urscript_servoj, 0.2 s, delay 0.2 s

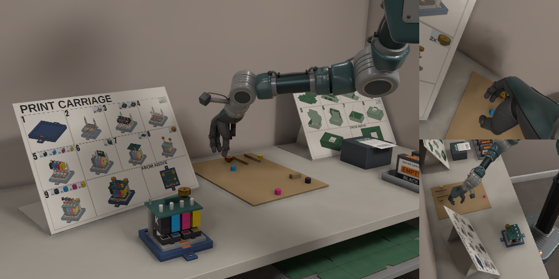R joints 17 44 -25 81 14 -62 63, 552 -414 85, 0 0 -100, 75 -66 0, 36, tips 15 22 124, 24 72 126, 7 72 125, -10 40 66, -21 39 59. Torso joints 911. Base. Camera 53 692 445, 42 -87 -26, -90 -44 1
servoj([0.2926, 0.7747, -0.4385, 1.4072, 0.2517, -1.0774, 1.1011])
rq_move(160)
set_thumb([0.015, 0.022, 0.124])
set_index([0.024, 0.072, 0.126])
set_middle([0.007, 0.072, 0.125])
set_ring([-0.010, 0.040, 0.066])
set_little([-0.021, 0.039, 0.059])
set_torso([0.911])
set_base([0.000, 0.000, 0.0000])

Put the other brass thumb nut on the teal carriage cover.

servoj([0.4180, 0.7586, -0.4159, 1.0437, 0.3239, -0.8795, 0.9537])
rq_move(161)
set_thumb([0.014, 0.021, 0.124])
set_index([0.024, 0.073, 0.126])
set_ring([-0.009, 0.040, 0.065])
